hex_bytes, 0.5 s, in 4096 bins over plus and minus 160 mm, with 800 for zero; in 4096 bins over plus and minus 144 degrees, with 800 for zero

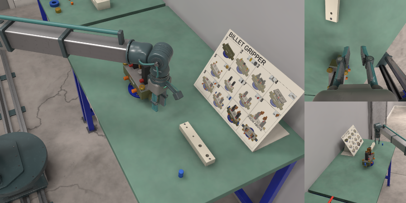R 28 870 806, 0 100 0, -73 0 -69, 28. Base. Camera 1027, 0 73 69, 100 0 0

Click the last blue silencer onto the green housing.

DACA99AA3800801790AE4800800800
